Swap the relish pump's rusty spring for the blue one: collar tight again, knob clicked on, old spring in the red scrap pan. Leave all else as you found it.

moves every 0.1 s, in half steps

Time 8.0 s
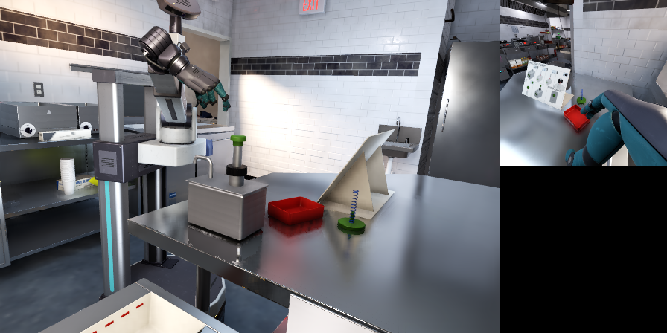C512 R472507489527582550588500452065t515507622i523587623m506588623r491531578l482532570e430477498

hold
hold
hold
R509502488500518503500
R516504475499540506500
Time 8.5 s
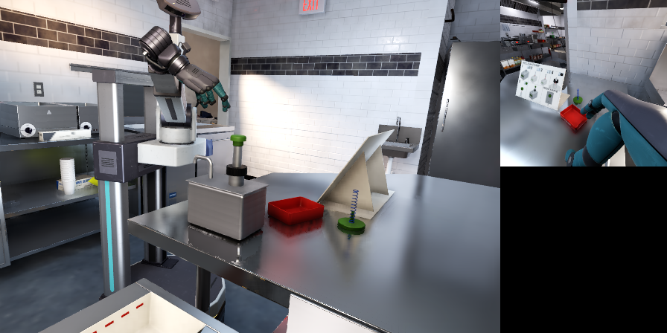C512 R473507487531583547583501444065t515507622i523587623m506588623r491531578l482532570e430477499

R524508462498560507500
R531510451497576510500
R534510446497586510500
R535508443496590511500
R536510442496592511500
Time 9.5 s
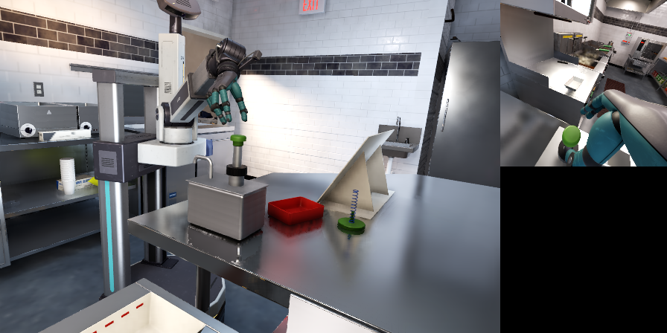C512 R490514455535590475439502421066t515507622i523588623m506588623r491531578l482532570e472478513

R523534480490592503500
R513544497486592501500
R511546504484592499500
R510546503486590498500
R510550503486592498500
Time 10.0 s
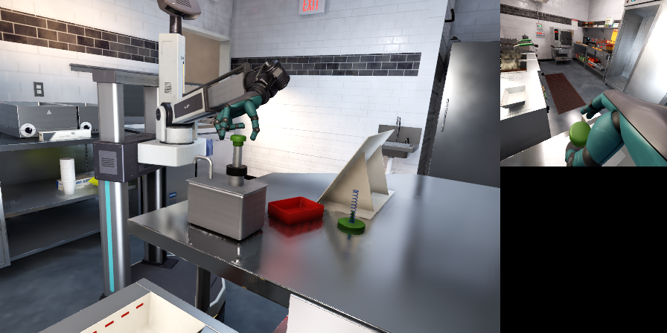C512 R492526453502585447400498494066t515507622i523588623m506588623r491531578l482532570e501490505

R510556500487586500500t500501500i500502500
R510570500492564499500t500502500m500499500
R506580501497538500500t500507500i500499500m500497500r500500498l501500499
R501570502500518500500t500501500i500501500m500499500r500500499l500500501
R503548500500508500500
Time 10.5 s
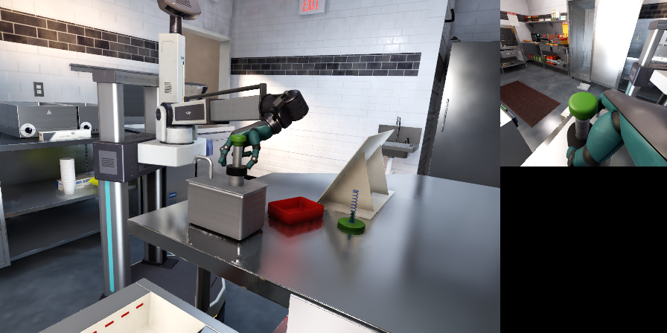C512 R492544453479582446407500536062t515511622i523589623m506586623r491531578l482532570e514507492

R503524500t500497500i500499500m500501500
R501508502
Rl501501500
hold
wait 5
R504498502
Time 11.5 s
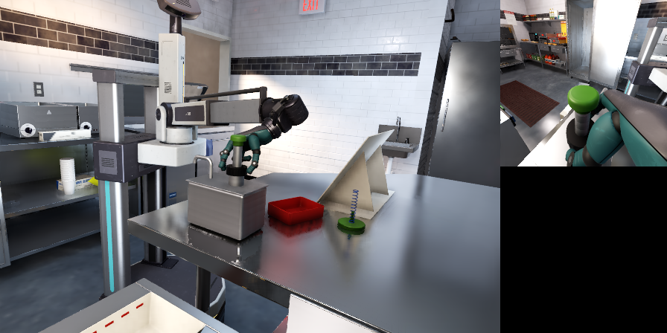C512 R492546453479582447407500537064t515508622i523587623m506587623r491531578l482532570e514510492

R507498502t500502500i500499500m500498500
Rt500506500i500495500m500495500
Rt500509500i500492500m500492500
Rt500511500i501490500m500490500
Ri501489500
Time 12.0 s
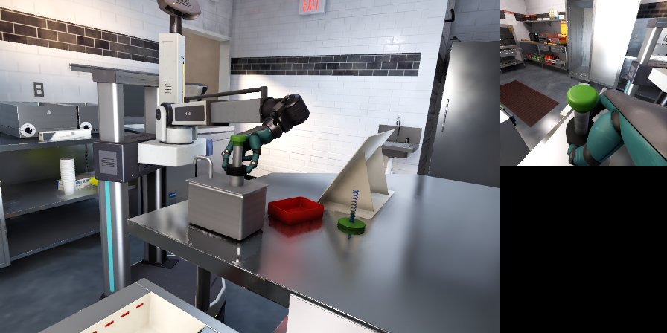C512 R493546453479582447407500537051t515514623i524580623m506580624r491531578l482532570e515510492

Rt501503499i500499500m500496499
Rt502518496i499492500m500490497r500499496l501499497
Rt503532490i498485498m500483495l502499496
R502500499500494500500t503534489i498483498m500481494r500499496
R498500501500466500500t503535488i498480497m499478494r500499496l502500496
R496500501500434500500t503535488r500499496l501499496
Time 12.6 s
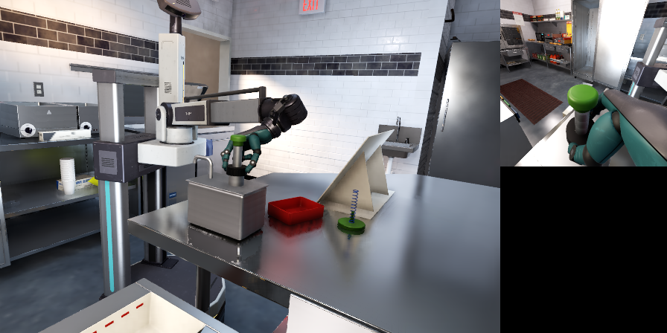C512 R493546453482582446405500532048t516516622i523579623m506580623r491530574l483531566e512510496

R493500500500406500500r500499496l501499496
R492500499502390499500r500499496l501500496
R492502496500384497500t500536487r500499496l501500497
R494502495500384497500r500499496l501500497
R496504495500390497500m500480494r500500496l500500498
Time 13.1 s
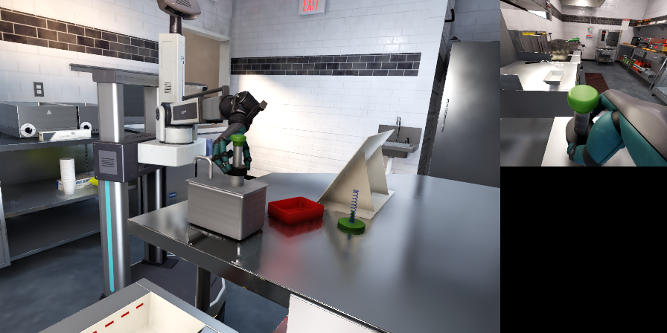C512 R492546453533583455419500441048t517516622i524578623m505578623r492529569l484530560e478510516

R498504494500398497500
R500502493500402497500r500500496l500501499
R500502493500404497500
R502502493500400497500
R504502492502392496500
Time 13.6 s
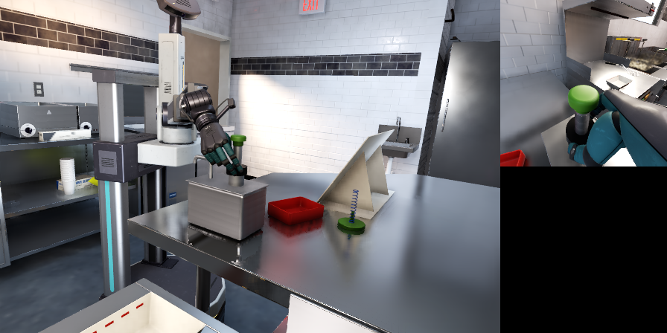C512 R492546453555583506511500401048t516516622i524578623m506579623r492528565l483531557e451509501

R507502492502384496500
R510500493502382496500
R511500494503386498500
R509500496503402498500
R508500497502426499500t500524494i499487499m501486497
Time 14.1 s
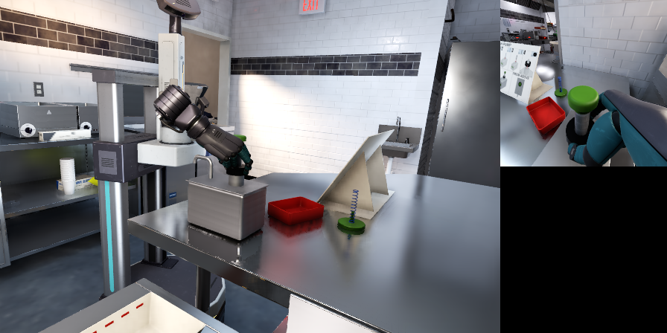C512 R492546453523583551591500459048t516516622i524578623m505579623r492528565l483531556e449509460

R504500499503458500500t500506499i500497500m500497500r500500499
R503500500503484500500t499500500i500501500m500501500r500500499
Rt499500500r499500500
Rt499500500i500501500m500501500r499500500
Rt499500500r500500499
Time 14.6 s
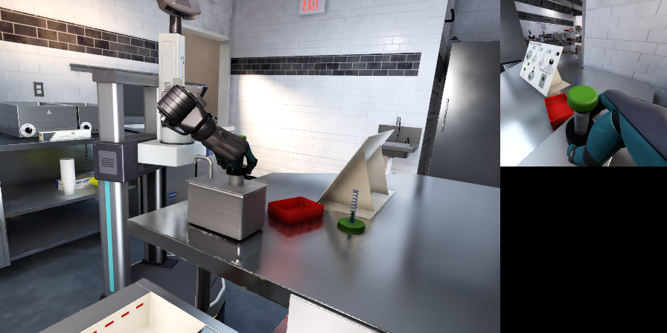C512 R492546452513582555597500477053t516513622i524581623m506581623r491528565l483531557e452509453

R501500502501508502500t500497500i500503500m499503500r500500499
R500500503501534502500t500493500i499507500m500507500r500500503l500499504
R498500504500562500500t500495500i499505500r500501506l500500504
R495500506500584500500t500498500i500501500m501503500l500500506
R496500508500598500500t499501500m501499500l500500506
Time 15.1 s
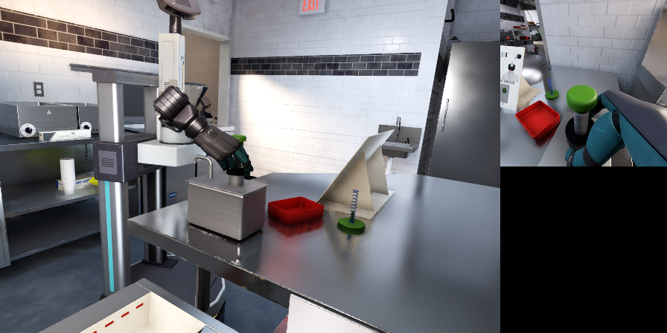C512 R492546452539582543573501432063t515508622i524586623m506588623r492529571l483531562e446509469

R497500510498604501500m501497500r500502505l500501508
R499498511498604501500t500501500r499502505
R500500510498604501500m500499500r500501503l500501505
R501500512497604502500r500501502
R504498512497602502500r500500502l500501502
